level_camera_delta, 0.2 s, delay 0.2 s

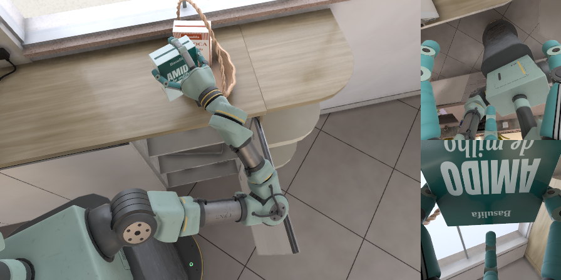R -108 605 500, -58 -4 81, -69 -52 -51, 115, tips 0 -80 146, 62 37 148, -39 22 149. L -490 384 228, 0 100 0, 88 0 47, 142, tips 0 82 147, 71 -41 147, -71 -41 147. Camera 1956, -2 92 38, 100 2 0

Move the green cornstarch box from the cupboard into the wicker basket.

R484507545503509502485t499514504i480479503m500500500 L500500500
